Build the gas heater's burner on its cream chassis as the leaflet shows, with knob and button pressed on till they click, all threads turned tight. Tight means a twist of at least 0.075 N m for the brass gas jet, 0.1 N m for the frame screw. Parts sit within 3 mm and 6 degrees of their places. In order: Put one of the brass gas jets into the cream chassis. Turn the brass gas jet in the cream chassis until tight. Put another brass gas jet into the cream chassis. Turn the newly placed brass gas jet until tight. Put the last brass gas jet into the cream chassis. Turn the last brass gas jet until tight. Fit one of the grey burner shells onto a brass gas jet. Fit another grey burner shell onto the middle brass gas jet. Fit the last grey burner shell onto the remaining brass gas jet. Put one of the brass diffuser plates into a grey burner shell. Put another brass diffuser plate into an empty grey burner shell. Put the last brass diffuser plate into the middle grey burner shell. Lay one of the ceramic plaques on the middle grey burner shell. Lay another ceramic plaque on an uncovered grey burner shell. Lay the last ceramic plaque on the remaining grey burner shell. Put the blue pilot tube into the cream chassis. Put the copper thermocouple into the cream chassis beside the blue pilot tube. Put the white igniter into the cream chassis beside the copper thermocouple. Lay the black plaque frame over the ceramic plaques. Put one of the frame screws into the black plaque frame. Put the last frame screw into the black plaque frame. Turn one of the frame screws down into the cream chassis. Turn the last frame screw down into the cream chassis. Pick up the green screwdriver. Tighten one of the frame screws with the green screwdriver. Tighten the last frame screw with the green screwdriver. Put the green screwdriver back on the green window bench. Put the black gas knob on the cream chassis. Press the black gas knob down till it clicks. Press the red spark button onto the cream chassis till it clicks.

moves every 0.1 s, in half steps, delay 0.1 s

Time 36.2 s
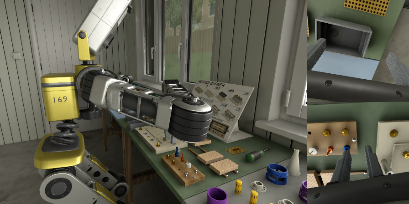C513 R517580414500600501434500575026e519531342 L458586539500600500409500459110e389521557

R506518434500410500500
R506522451500428500500
R503526471500450500500
R501522487498472499500
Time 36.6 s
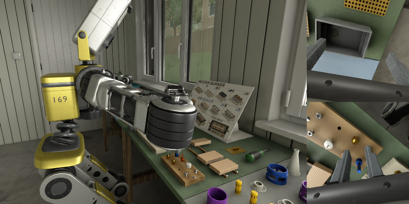C513 R519584401500600501402500521026e508528329 L458586539500600500409500459110e389521557

R501510496
R500502500500498500500
R500500500
hold
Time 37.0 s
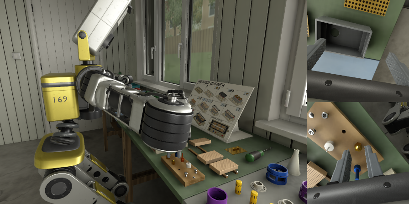C513 R519587399500600500400500509026e506528328 L458586539500600500409500459110e389521557

R500506500
R500520500
R500530500
R499530502
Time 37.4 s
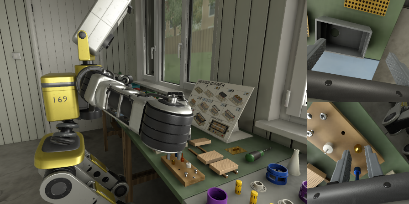C513 R519590399500600500400500509026e506528328 L458586539500600500409500459110e389521557

R499522502
R500510500
hold
hold
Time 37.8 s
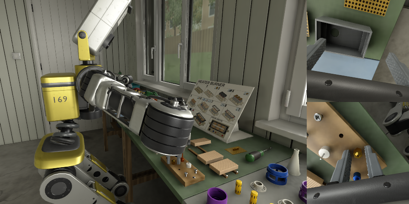C513 R519593399500600500400500509026e507530328 L458586539500600500409500459110e389521557

R500500500
R500500500500500500483
hold
hold
hold
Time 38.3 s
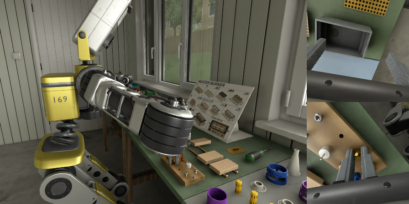C513 R519593399500600500400500509013e506530328 L458586539500600500409500459110e389521557

R500486500
R500460500500498500495
R499446515500476500500
R495450536498440499500
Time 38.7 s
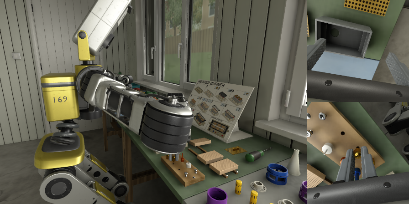C513 R519588399500600500400500507013e506529328 L458586539500600500409500459110e389521557

R490464554498414499500
R488478564500406500500
R486486570500404500500e556508566
R487492572500404500500
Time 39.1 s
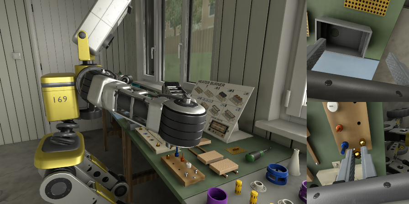C513 R516581411500600500415500447013e515530337 L458586539500600500409500459110e389521557

R487494572500404500500
R486496572500404500500
R486498572500406500500
R487500572500406500500
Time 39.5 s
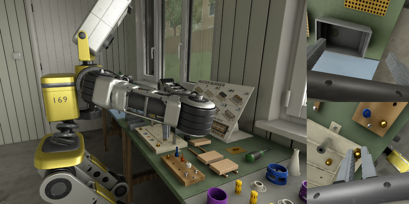C513 R513580426500600500470500405013e526532354 L458586539500600500409500459110e389521557

R487502572502404501500
R487504572502404501500
R486506572500404500500
R487506572500404500500
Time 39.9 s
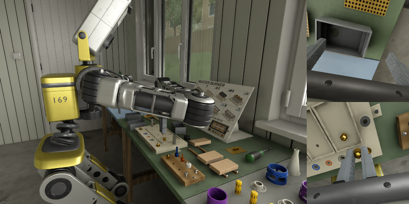C513 R510581444500600500547500412013e532534375 L458586539500600500409500459110e389521557

R488508570500404500500e507494571
R486512570502404501500e502490574
R488518564502410501500e497500565
R489522556500418500500e495508552
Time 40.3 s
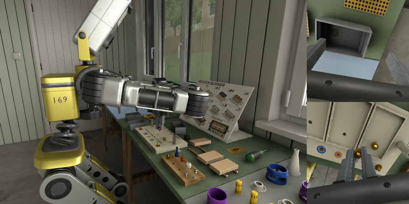C513 R507583457500600500590500455013e532533387 L458586539500600500409500459110e389521557

R492528538500438500500e495508536
R495532518503468499500
R500526504502488501500
R500514500500498500500
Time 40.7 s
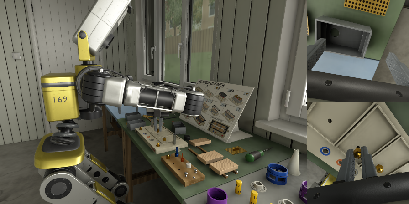C513 R506589463500600500600500491013e531534396 L458586539500600500409500459110e389521557

hold
hold
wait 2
R500502500
R501506498
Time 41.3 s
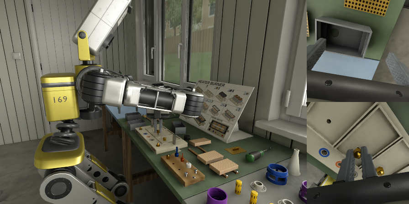C513 R506590463500600500600500491013e531535396 L458586539500600500409500459110e389521557

R501508498
R500508500
R500508500
R500508500
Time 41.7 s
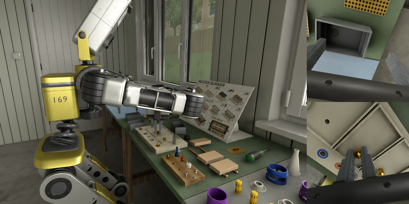C513 R506592463500600500600500491013e531536396 L458586539500600500409500459110e389521557

R500504500
hold
hold
R500502500500546500500
R500502500500594500500
